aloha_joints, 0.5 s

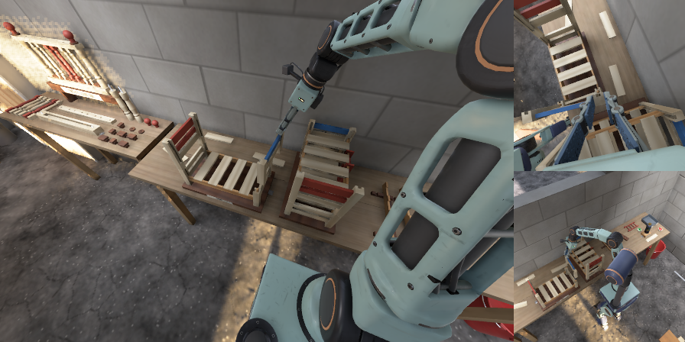R joints -1 20 22 95 13 58 -71, 493 251 317, 3 34 -94, 100 -7 0, 23. Torso joints 406. Base. Camera -10 162 714, 57 21 -80, 35 -94 0
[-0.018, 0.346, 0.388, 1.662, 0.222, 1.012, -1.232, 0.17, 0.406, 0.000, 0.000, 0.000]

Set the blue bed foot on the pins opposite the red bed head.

[-0.052, 0.386, 0.406, 1.678, 0.210, 0.961, -1.242, 0.00, 0.406, 0.000, 0.000, 0.000]
